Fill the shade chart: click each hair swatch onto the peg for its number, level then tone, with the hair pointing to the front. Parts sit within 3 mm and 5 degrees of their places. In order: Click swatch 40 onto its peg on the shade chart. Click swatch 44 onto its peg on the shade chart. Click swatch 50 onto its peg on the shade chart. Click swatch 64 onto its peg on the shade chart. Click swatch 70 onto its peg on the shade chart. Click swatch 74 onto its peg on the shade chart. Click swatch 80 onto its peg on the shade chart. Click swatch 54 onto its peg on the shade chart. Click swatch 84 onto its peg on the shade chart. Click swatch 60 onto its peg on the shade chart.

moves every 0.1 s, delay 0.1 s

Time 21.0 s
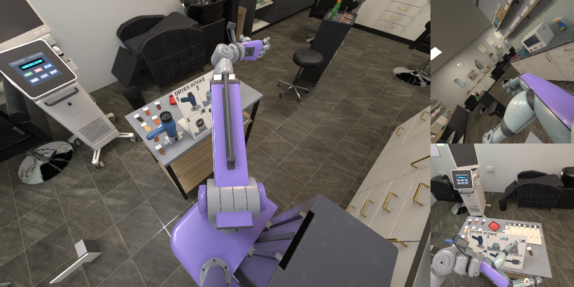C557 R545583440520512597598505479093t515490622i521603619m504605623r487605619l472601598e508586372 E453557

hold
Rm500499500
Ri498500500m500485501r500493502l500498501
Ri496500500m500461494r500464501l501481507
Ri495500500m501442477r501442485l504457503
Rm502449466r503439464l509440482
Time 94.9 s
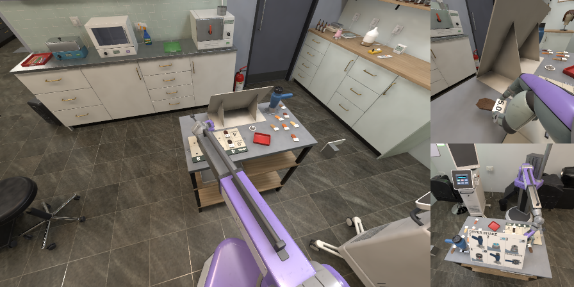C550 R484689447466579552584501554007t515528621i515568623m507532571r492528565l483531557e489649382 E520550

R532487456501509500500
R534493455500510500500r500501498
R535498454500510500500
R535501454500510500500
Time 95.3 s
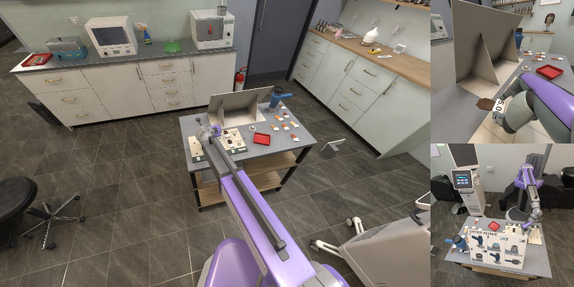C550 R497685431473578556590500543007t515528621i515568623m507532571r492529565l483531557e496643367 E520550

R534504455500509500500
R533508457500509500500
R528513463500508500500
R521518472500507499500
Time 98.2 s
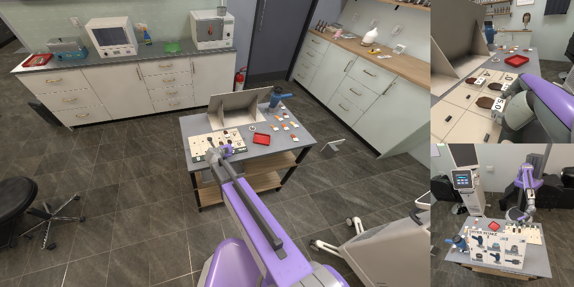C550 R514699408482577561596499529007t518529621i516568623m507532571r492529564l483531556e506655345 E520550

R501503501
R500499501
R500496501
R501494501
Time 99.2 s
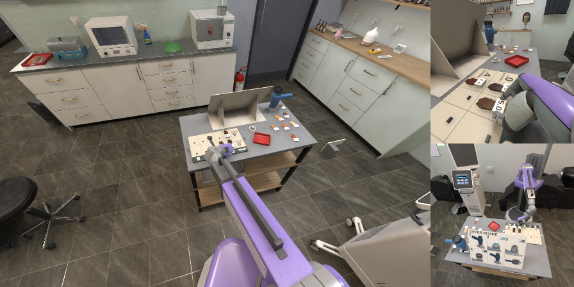C550 R514698408482578560596500528007t515528621i515568623m507532571r492529564l483531556e507653344 E520550

hold
hold
Rt506538480m500501499
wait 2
Rt504528488i505469490
Rt501509498i501491499r500500499
Rt499500500i499500500r500500499
Rt499500500i498501500r499500500
Rt500500499r499500500
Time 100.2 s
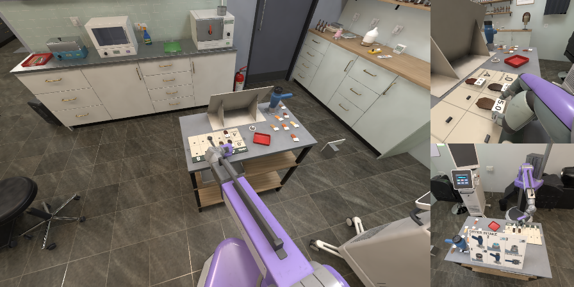C550 R514698408482578560596500528010t516526622i515569623m507533570r493529564l483531556e507654344 E520550

Rt501500499i500501500r500500499
Rt501498499i500503500r500500499
Rt501497499i500504499
Rt500498500i500503500
Rt500497501i500501500m500500505r500500503l500500502
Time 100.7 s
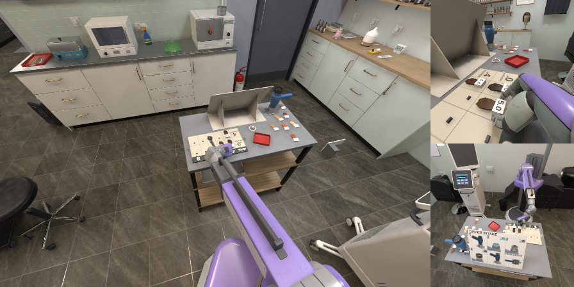C550 R514698408482578560596500528014t516524621i515572623m507533570r492529565l483531557e507653344 E520550

Rt499499501i500499500m500501505l500500508
Rm500502511r499502509l500500506
Rm500501505l499501509
Rm500500507r499501505
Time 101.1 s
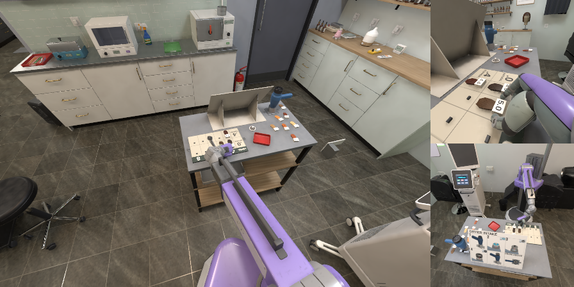C550 R514698408482578560596500528017t515522621i515573623m507533576r492529570l483531562e507653344 E520550

Rm500501506r500501503
Rr500501503l500501502
R501492500l500501502
R502480500m499501502l500501502
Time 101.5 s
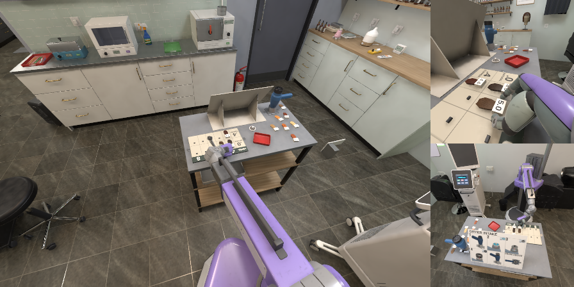C550 R514698408482578560596500528017t515522622i515573623m507534584r492531576l482532568e507654344 E520550

R514473501500501500500m499501502r500500501l500500503
R531473502t500499500i500502500m500501502l500500501
R546480503500502500500t500496500i500504500m500501501l501500501
R553487504i500504500
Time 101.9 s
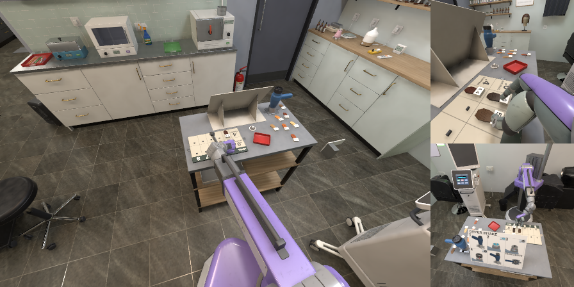C550 R520689408483578560596500528018t515522622i515573623m506535586r491531578l481532570e511646345 E520550

R556493505500502500500
R558497505500502500500
R558499505500503500500
R557500504
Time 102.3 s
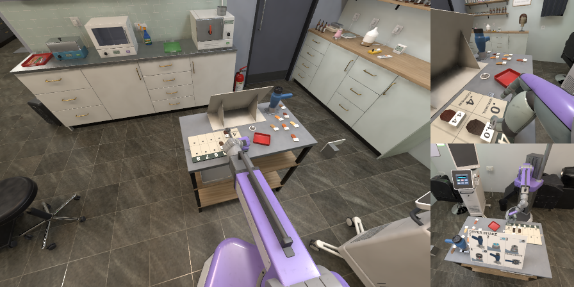C550 R541686410484578560597501526024t515518621i515577623m506536587r492531578l482532570e528643346 E520550

R558500504500503499500
R557500504500503499500
R556500505
R557499505500503500500
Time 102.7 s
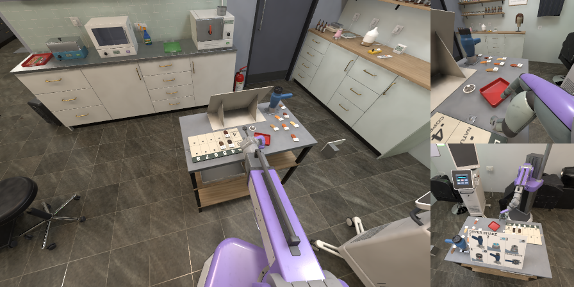C550 R564686412486578560597500522024t515518621i515577623m506536587r492531578l482532570e545643348 E520550

R557499504
R558499504500503500500
R557500505500503499500
R557500505
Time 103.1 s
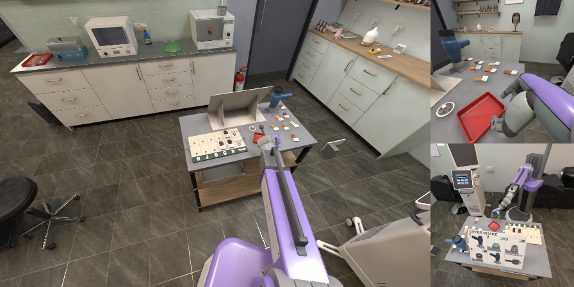C550 R586686414487578561598501520024t515518621i515577623m506536587r492531578l482532570e563643351 E520550

R557500505500502499500
R558499504500503500500
R556500504
R554500504500502500500
